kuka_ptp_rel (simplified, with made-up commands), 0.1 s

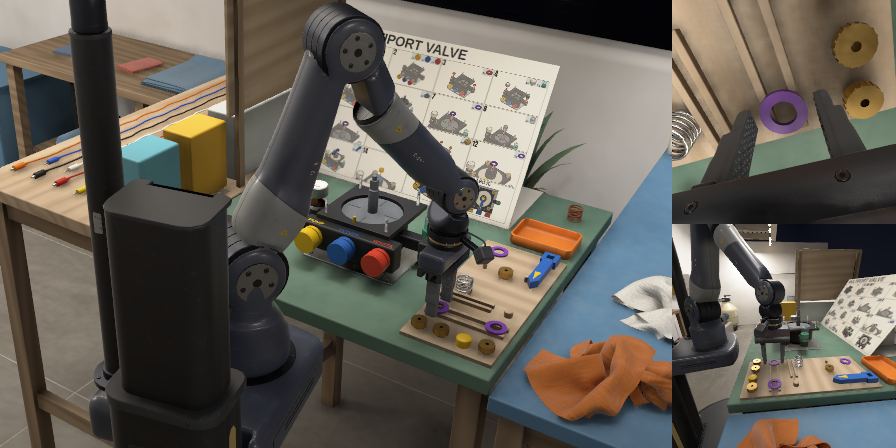R joints 47 29 107 0 43 57, 306 -265 29, 0 0 -100, -97 24 0, 49. Torso joints 479. Base. Camera -966 -470 870, 84 27 -48, 32 -95 4

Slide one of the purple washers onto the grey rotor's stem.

PTP_REL {A1 -0.01, A2 0.06, A3 -0.03, A4 -0.01, A5 -0.02, A6 0.02}
GRIP(44.7)
